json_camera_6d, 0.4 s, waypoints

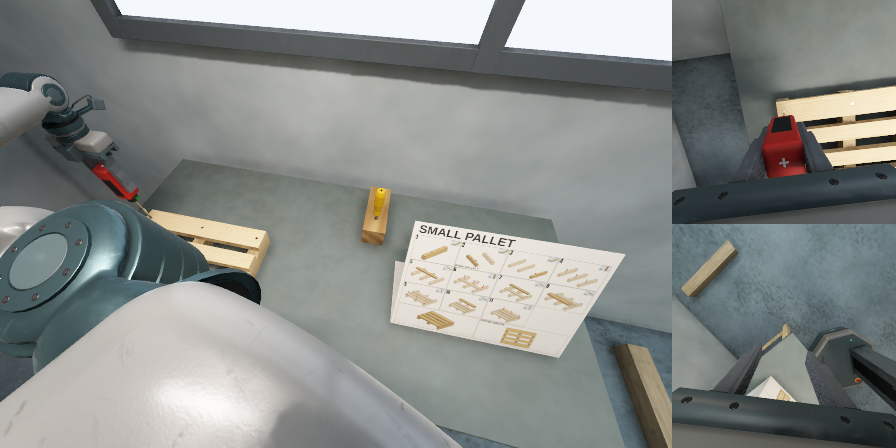R 653 317 248, 0 59 81, -88 39 -29, 73. L -595 -106 724, -1 59 81, 98 17 -11, 42. Base. Head 37 54. Camera 730, 0 -59 -81
{"right": {"position": [0.653, 0.317, 0.248], "rotation": [0.483, 0.709, -0.514, -0.876, 0.389, -0.286], "gripper": 0.073}, "left": {"position": [-0.595, -0.106, 0.724], "rotation": [0.206, -0.792, 0.575, 0.978, 0.174, -0.111], "gripper": 0.042}, "base": [0.000, 0.000, 0.000], "head": [0.650, 0.939]}

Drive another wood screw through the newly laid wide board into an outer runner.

{"right": {"position": [0.650, 0.313, 0.249], "rotation": [0.483, 0.707, -0.517, -0.876, 0.389, -0.286], "gripper": 0.073}, "left": {"position": [-0.536, -0.116, 0.698], "rotation": [0.224, -0.786, 0.577, 0.975, 0.180, -0.133], "gripper": 0.032}, "base": [0.000, 0.000, 0.000], "head": [0.650, 0.939]}
